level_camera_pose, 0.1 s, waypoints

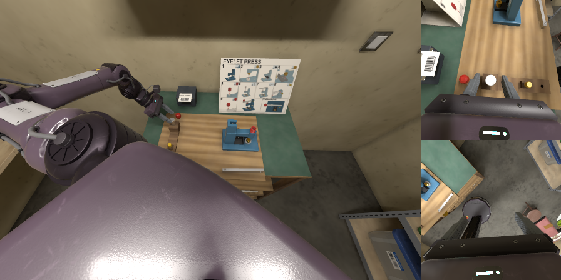R 461 261 18, 0 100 0, 77 0 -64, 110. L -206 558 468, 59 81 -3, -5 0 -100, 48. Base. Head 40 59. Camera 685, 0 86 51, 100 0 0
R615565255500600500577500436110 L449640367559581497495500400048 B500500500 E500500

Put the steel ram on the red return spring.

R615565254500600500577500436110 L449643367559581497495500400048 E497500
